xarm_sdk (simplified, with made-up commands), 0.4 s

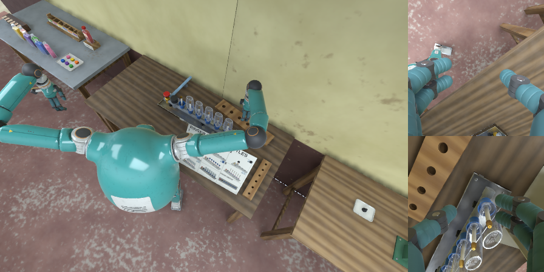R 317 -560 249, 0 2 -100, -100 5 0, 45, tips 0 -32 146, 12 30 146, -12 31 147. L 299 470 315, 0 0 -100, 97 24 0, 56, tips 0 37 145, 12 -36 147, -12 -36 147. Base. Camera -375 -317 1219, 48 -1 -88, 3 -100 3
right.set_servo_cartesian([316.8, -559.9, 248.7, 179.9, 1.0, -93.0])
right.set_gripper_position(303)
right.move_thumb(0.0, -31.6, 145.7)
right.move_index(11.5, 30.0, 146.5)
right.move_middle(-11.5, 30.8, 147.2)
left.set_servo_cartesian([298.6, 470.2, 314.7, 179.8, 0.0, 103.7])
left.set_gripper_position(377)
left.move_thumb(0.0, 37.1, 145.3)
left.move_index(11.5, -36.0, 146.5)
left.move_middle(-11.5, -35.9, 146.5)
base.move(0.0, 0.0, 0.0)

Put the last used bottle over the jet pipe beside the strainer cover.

right.set_servo_cartesian([338.1, -645.1, 214.6, 180.1, 0.4, -60.4])
right.move_thumb(0.0, -31.7, 145.7)
right.move_index(11.5, 30.0, 146.4)
right.move_middle(-11.5, 30.9, 147.1)
left.set_servo_cartesian([298.5, 470.4, 314.8, 179.8, 0.0, 103.7])
left.set_gripper_position(378)
left.move_thumb(0.0, 37.4, 145.4)
left.move_index(11.5, -36.1, 146.5)
left.move_middle(-11.5, -36.0, 146.5)
